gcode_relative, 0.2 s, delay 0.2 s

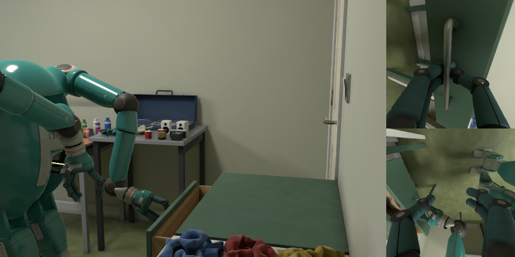R 325 -150 867, 9 23 -97, -100 1 -9, 60, tips 0 -39 145, 12 38 146, -12 38 146. L 522 64 733, 92 -1 -39, 39 0 92, 0, tips 0 -1 140, 12 1 143, -12 1 143. Base. Camera 991 -1284 1299, -27 95 -17, 96 27 -1

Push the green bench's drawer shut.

T1 G91 G1 X0.0 Y0.0 Z0.0 A0.0 B0.0 C0.0 S59.8
T2 G91 G1 X21.9 Y-0.2 Z0.1 A0.0 B-0.5 C-0.2 S0.0
T2 M100 (thumb) 0.0 -1.2 1.0
T2 M100 (index) 0.0 1.9 -0.4
